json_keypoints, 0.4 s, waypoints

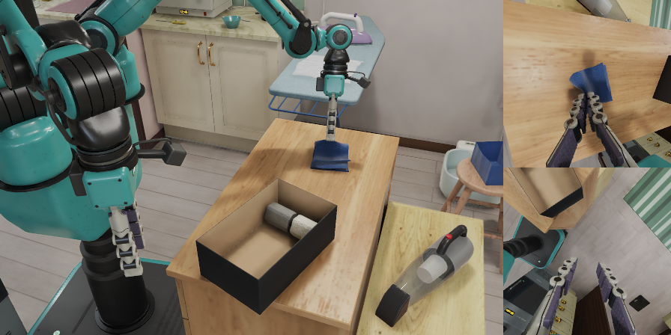R 390 -440 257, 0 1 -100, 35 -94 0, 40. L 626 242 69, 1 -33 -94, 4 -94 33, 3. Camera 670 -848 715, -20 80 -57, 98 22 -4
{"right": {"points": [389.7, -440.6, 377.5, 379.6, -411.7, 257.6, 400.4, -468.0, 257.3]}, "left": {"points": [623.7, 281.8, 182.5, 626.0, 231.3, 73.0, 625.1, 253.2, 65.4]}}

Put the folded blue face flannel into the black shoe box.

{"right": {"points": [389.8, -440.4, 377.5, 379.8, -411.5, 257.7, 400.5, -467.8, 257.4]}, "left": {"points": [615.5, 187.9, 321.0, 612.3, 141.1, 209.9, 613.8, 165.4, 202.5]}}
